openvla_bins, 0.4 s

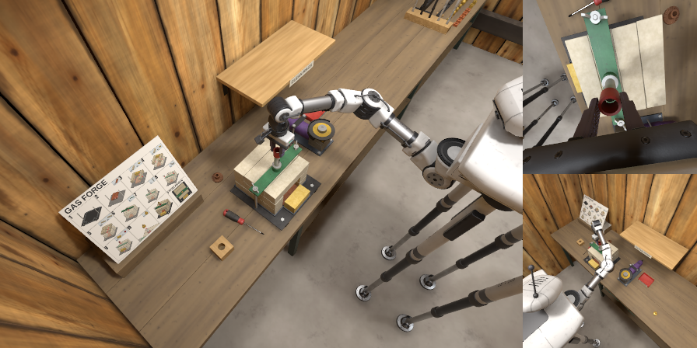R 62 -89 1180, 2 53 85, -77 -54 35, 32. Base. Camera 1252, -1 -53 -85

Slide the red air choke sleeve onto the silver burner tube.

128 129 131 128 128 128 44 128 128 128
